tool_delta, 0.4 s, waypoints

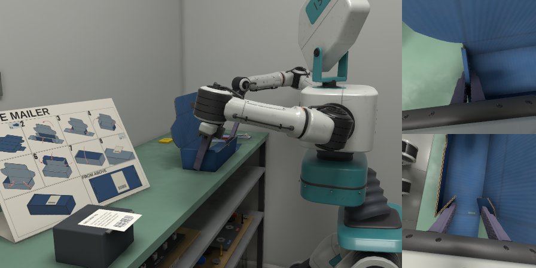R 71 349 1502, -36 91 -19, -90 -29 32, 65. L -12 370 1249, -31 94 11, 33 0 95, 9. Base. Camera 1249, 0 20 98, 100 1 0

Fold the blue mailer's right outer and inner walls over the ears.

R428498472509502503540 L499500501499498500496 B500500500
